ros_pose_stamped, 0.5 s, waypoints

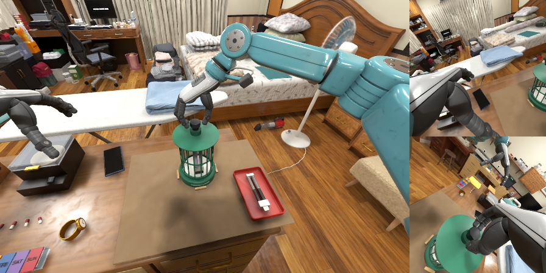R 531 -115 248, 0 0 -100, 17 99 0, 37, tips 15 21 124, 24 73 125, 6 73 125. L 512 181 301, 2 -39 -92, -100 -4 0, 96, tips 14 27 114, 21 -121 115, 4 -122 116. Base. Head -17 42. Camera 154 -26 536, 71 -22 -67, -30 -95 0
right_pose: {position: {x: 0.5308, y: -0.1155, z: 0.2478}, orientation: {x: -0.083, y: -0.997, z: 0.001, w: 0.002}}
right_gripper: {position: 0.0369}
right_thumb: {thumb_x: 0.0151, thumb_y: 0.0207, thumb_z: 0.1244}
right_index: {index_x: 0.0239, index_y: 0.0725, index_z: 0.1253}
right_middle: {middle_x: 0.0063, middle_y: 0.0726, middle_z: 0.1251}
left_pose: {position: {x: 0.5117, y: 0.1809, z: 0.3013}, orientation: {x: 0.707, y: -0.678, z: 0.145, w: 0.138}}
left_gripper: {position: 0.0960}
left_thumb: {thumb_x: 0.0145, thumb_y: 0.0271, thumb_z: 0.1140}
left_index: {index_x: 0.0208, index_y: -0.1213, index_z: 0.1147}
left_middle: {middle_x: 0.0040, middle_y: -0.1218, middle_z: 0.1157}
base: {forward: 0.0000, left: 0.0000, turn_left: 0.000}
head: {pan: -0.304, tilt: 0.729}

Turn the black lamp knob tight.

right_pose: {position: {x: 0.5298, y: -0.1142, z: 0.2483}, orientation: {x: 0.194, y: -0.981, z: 0.000, w: 0.001}}
right_gripper: {position: 0.0371}
right_thumb: {thumb_x: 0.0153, thumb_y: 0.0200, thumb_z: 0.1244}
right_index: {index_x: 0.0239, index_y: 0.0726, index_z: 0.1253}
right_middle: {middle_x: 0.0062, middle_y: 0.0729, middle_z: 0.1251}
left_pose: {position: {x: 0.5115, y: 0.1812, z: 0.3015}, orientation: {x: 0.707, y: -0.678, z: 0.146, w: 0.138}}
left_gripper: {position: 0.0956}
left_thumb: {thumb_x: 0.0150, thumb_y: 0.0275, thumb_z: 0.1136}
left_index: {index_x: 0.0207, index_y: -0.1205, index_z: 0.1146}
left_middle: {middle_x: 0.0041, middle_y: -0.1218, middle_z: 0.1156}
head: {pan: -0.303, tilt: 0.729}
